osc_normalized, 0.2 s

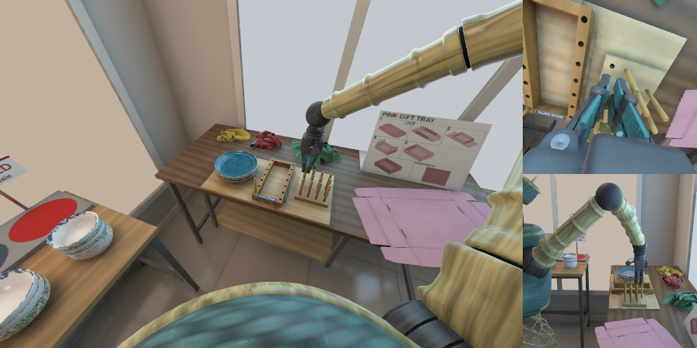R 654 -317 124, 0 -1 -100, -52 -85 1, 9. Base. Head -11 43. Camera 132 -17 611, 72 -14 -68, -19 -98 0

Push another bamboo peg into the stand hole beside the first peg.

[0.000, 0.061, 0.191, 0.000, 0.000, 0.000, 1.00, 0.000, 0.000, 0.000, 0.000, 0.000]
